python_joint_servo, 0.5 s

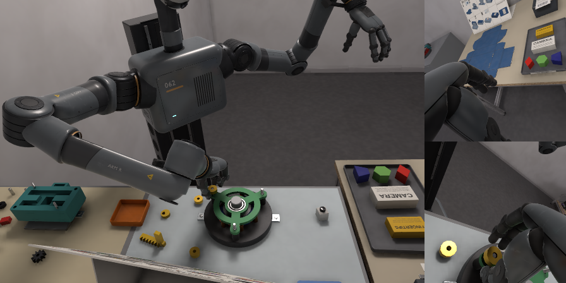R joints 93 78 -105 112 -40 60 86, 402 -108 76, 1 1 -100, -51 86 0, 36, tips 16 21 123, 26 73 125, 6 74 124, -13 40 67. L joints -1 64 56 123 80 -113 11, 371 504 281, 0 0 -100, -100 0 0, 96, tips 17 13 122, 29 -106 123, 6 -107 125, -18 -107 121. Torso joints 588. Base. Camera 941 -355 663, -73 36 -58, 52 85 -12
right.servo_j([1.631, 1.358, -1.836, 1.952, -0.693, 1.040, 1.509])
right.gripper.move(0.036)
right.move_thumb(0.016, 0.021, 0.123)
right.move_index(0.026, 0.073, 0.125)
right.move_middle(0.006, 0.074, 0.124)
right.move_ring(-0.013, 0.040, 0.067)
left.servo_j([-0.017, 1.114, 0.978, 2.148, 1.401, -1.975, 0.198])
left.gripper.move(0.096)
left.move_thumb(0.017, 0.013, 0.122)
left.move_index(0.029, -0.106, 0.123)
left.move_middle(0.006, -0.107, 0.125)
left.move_ring(-0.018, -0.107, 0.121)
torso.move(0.588)
base.move(0.000, 0.000, 0.000)

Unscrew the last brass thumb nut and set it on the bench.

right.servo_j([1.624, 1.307, -1.817, 1.903, -0.693, 1.136, 1.400])
right.gripper.move(0.023)
right.move_thumb(0.017, 0.024, 0.124)
right.move_index(0.026, 0.065, 0.125)
right.move_middle(0.006, 0.063, 0.125)
right.move_ring(-0.013, 0.040, 0.066)
left.servo_j([-0.017, 1.114, 0.977, 2.146, 1.400, -1.974, 0.196])
